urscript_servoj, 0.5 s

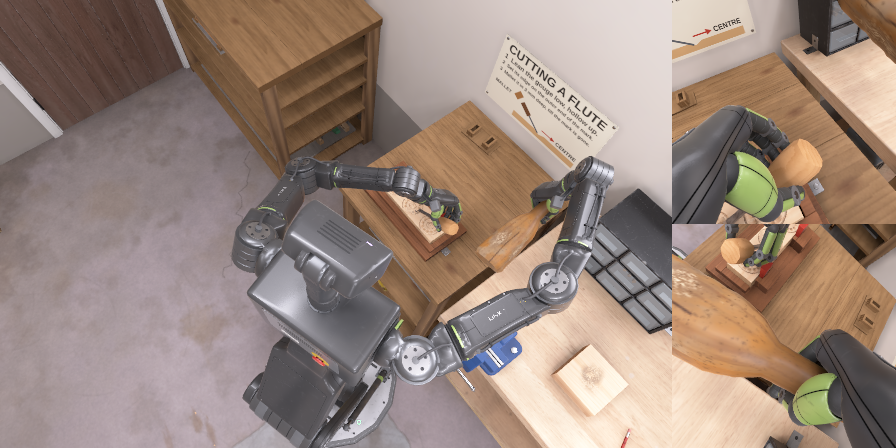R joints 104 32 -104 45 115 -91 -61, 582 -307 1096, -18 -39 -90, 21 88 -42, 0, tips 13 50 120, 21 46 123, 3 47 122, -13 47 122, -27 48 108. L joints 61 18 -67 98 54 -65 55, 473 -95 993, -23 -38 -90, -90 44 4, 32, tips 15 -21 124, 22 -69 125, 4 -68 125, -13 -64 122, -27 -65 109. Torso joints 479. Base. Camera -173 -203 2278, 33 26 -91, 59 -81 -2
servoj([1.8078, 0.5526, -1.8175, 0.7865, 2.0137, -1.5889, -1.0708]) # right
rq_move(255) # right
set_thumb([0.013, 0.050, 0.120]) # right
set_index([0.021, 0.046, 0.123]) # right
set_middle([0.003, 0.047, 0.122]) # right
set_ring([-0.013, 0.047, 0.122]) # right
set_little([-0.027, 0.048, 0.108]) # right
servoj([1.0734, 0.3192, -1.1671, 1.7160, 0.9453, -1.1273, 0.9632]) # left
rq_move(170) # left
set_thumb([0.015, -0.021, 0.124]) # left
set_index([0.022, -0.069, 0.125]) # left
set_middle([0.004, -0.068, 0.125]) # left
set_ring([-0.013, -0.064, 0.122]) # left
set_little([-0.027, -0.065, 0.109]) # left
set_torso([0.479])
set_base([0.000, 0.000, 0.0000])

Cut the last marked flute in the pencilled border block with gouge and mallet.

servoj([1.8048, 0.5397, -1.8149, 0.7568, 2.0246, -1.6131, -1.0807]) # right
rq_move(254) # right
set_thumb([0.023, 0.082, 0.099]) # right
set_index([0.018, 0.018, 0.103]) # right
set_middle([0.006, 0.038, 0.117]) # right
set_little([-0.026, 0.047, 0.108]) # right
servoj([1.0687, 0.3199, -1.1689, 1.7171, 0.9412, -1.1248, 0.9638]) # left
rq_move(210) # left
set_thumb([0.016, -0.059, 0.110]) # left
set_index([0.021, -0.048, 0.119]) # left
set_middle([0.004, -0.057, 0.121]) # left
set_ring([-0.012, -0.058, 0.120]) # left
set_base([0.000, 0.000, 0.0004])
